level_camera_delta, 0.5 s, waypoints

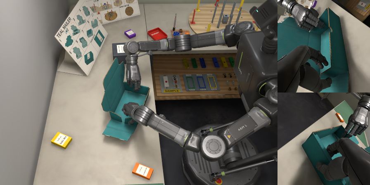R 7 1123 1021, -5 99 -11, 21 -10 -97, 1, tips 22 42 122, 21 61 124, 7 54 123, -10 43 56, -22 42 51. L -20 1110 806, -35 94 5, 9 9 -99, 30, tips 15 -24 125, 24 -69 126, 6 -69 125, -10 -40 66, -22 -40 59. Base. Camera 1922, 2 75 66, 100 -2 0

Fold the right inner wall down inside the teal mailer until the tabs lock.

R500500500500500500499t496529484i500481492m497488493r500500500l501500500 L500500500500500500482t500490500i500511500m500509500r500500500l500500500 B500500500
